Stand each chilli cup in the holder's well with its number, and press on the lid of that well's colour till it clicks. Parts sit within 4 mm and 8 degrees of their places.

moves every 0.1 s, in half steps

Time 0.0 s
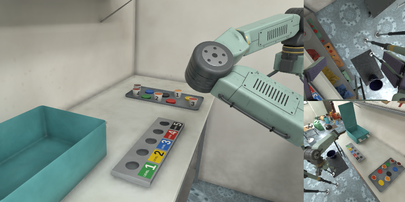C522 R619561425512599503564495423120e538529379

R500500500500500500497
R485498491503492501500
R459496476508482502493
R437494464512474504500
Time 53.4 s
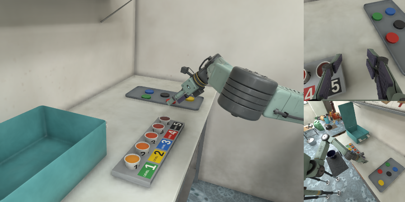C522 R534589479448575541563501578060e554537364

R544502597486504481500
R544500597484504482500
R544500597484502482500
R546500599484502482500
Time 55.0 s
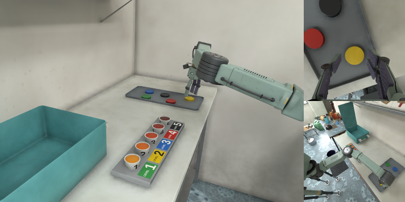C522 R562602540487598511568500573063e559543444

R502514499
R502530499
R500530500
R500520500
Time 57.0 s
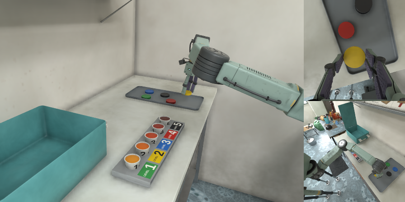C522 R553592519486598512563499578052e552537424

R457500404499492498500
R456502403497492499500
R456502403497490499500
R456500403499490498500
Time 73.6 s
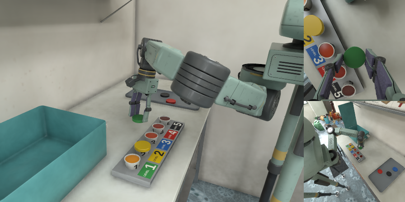C522 R497590439487599489432499573052e531531357

R495500390
R494500393
R493500391499502498500e583510443
R494500388e587506450
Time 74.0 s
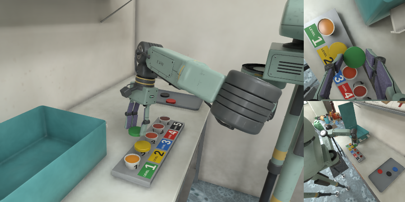C522 R495591412487599489433499574052e549535341

R495500390e581516456
R495504397
R496520422498502501500
R498532452
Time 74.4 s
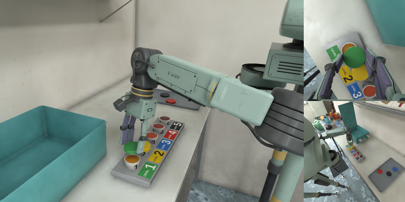C522 R494592391487599489434499575052e565540333

R498524478
hold
R500500500
hold
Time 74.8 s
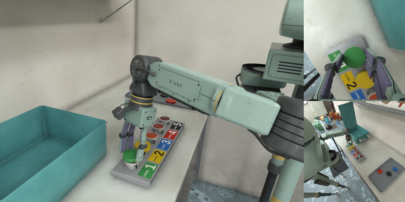C522 R494595388487598489434500575052e567542332

hold
R500502500
R500506500
R500510500
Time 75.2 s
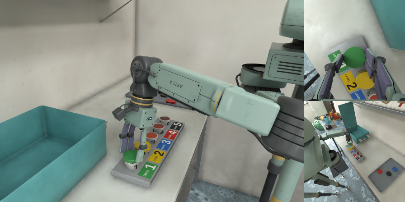C522 R494596388486598488434500575052e567542332

R501510502
R501510502
R501514502
hold
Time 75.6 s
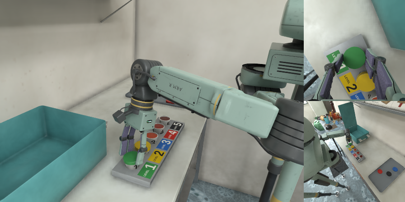C522 R494598388487598488434500575053e567543332

R500504500
hold
hold
R500500500499500498506
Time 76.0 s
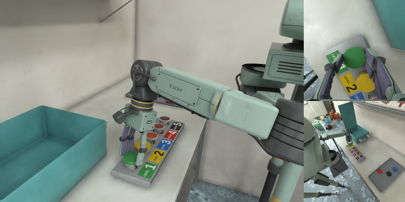C522 R494598388487598489434500575053e567543332

hold
hold
hold
hold
R499490498506500494500
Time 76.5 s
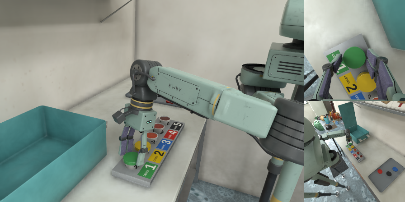C522 R494599388487598488434501575059e566543332

R498478497510500489500
R497480499514500484500
R500490500517500482500
R500496500511500488500
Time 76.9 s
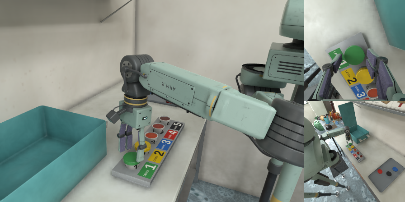C522 R494595388498600498434500575059e565544332

hold
hold
R500500500500500500481
hold
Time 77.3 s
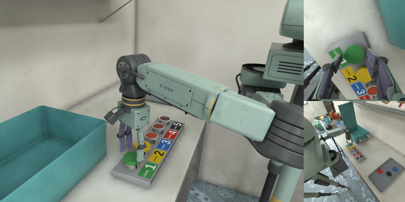C522 R494595388500600500434500575058e565544332

hold
hold
hold
hold
hold
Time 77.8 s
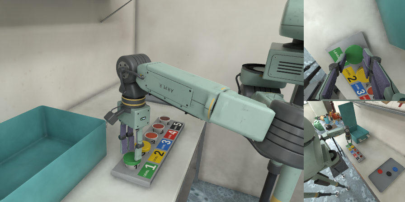C522 R494595388500600500434500575040e565544332

R500508500
R500516500
R500520500
R500520500
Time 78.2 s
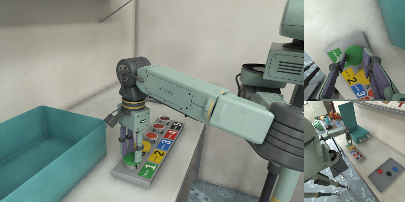C522 R494597388500600500434500575040e565545332

R499524498
R499530498
R499532498
hold
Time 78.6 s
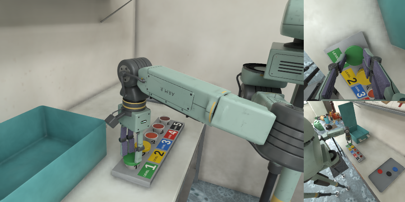C522 R494597388499600500434499575041e565546332

hold
R498500501
R498470508
R497450537498504508500
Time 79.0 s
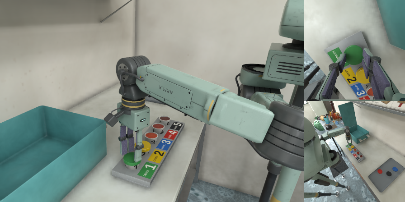C522 R494595388500600500434500575040e564544332

R500452571496508519503
R498472595494510525500
R496492606498512527503e456484523
R497498608501512528500e451492524
